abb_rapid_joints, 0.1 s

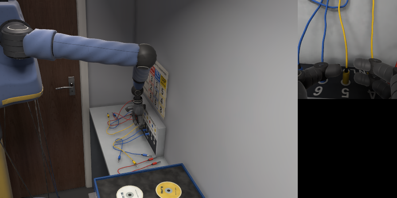R joints 87 28 -124 96 -55 -10 76, 746 -161 79, 7 -2 -100, 17 99 -1, 21, tips 0 -22 159, 15 21 160, -15 23 161. Torso joints 947. Base. Camera -65 -1661 1144, 45 77 -45, 88 -48 6
MoveAbsJ [87.2,28.1,-123.9,95.7,-54.5,-10.4,76.1], vmax, fine, tool0;
g_MoveTo 21.5;
Set_thumb [0.0,-22.4,158.5];
Set_index [15.2,20.6,159.6];
Set_middle [-15.2,22.6,160.7];
Set_torso [946.6];
Set_base [0.0,0.0,0.0];

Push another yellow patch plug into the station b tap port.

MoveAbsJ [87.3,28.2,-123.9,95.9,-54.6,-10.5,76.1], vmax, fine, tool0;
g_MoveTo 20.7;
Set_thumb [0.0,-21.6,158.7];
Set_index [15.2,20.1,159.6];
Set_middle [-15.2,21.4,160.3];
Set_base [0.0,-0.1,0.0];
